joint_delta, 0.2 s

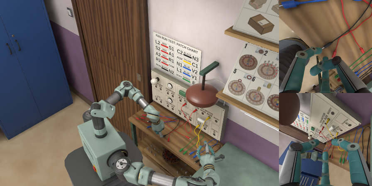R joints 103 57 -143 94 -105 -56 40, 579 -235 209, 55 84 0, 0 0 -100, 39, tips 0 -28 146, 24 14 146, -24 14 147. L joints 90 31 -107 114 -140 89 67, 494 123 54, 27 3 -96, 96 9 27, 29, tips 0 -28 102, 17 -10 147, -17 -9 147. Torso joints 349. Base. Camera -249 -1027 1551, 36 69 -63, 86 -51 -7

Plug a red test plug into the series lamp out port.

R500500500500500500499501t500500500i500500500m500499499 L499500499496501497498501t500500501i500500500m500500500 B500500500
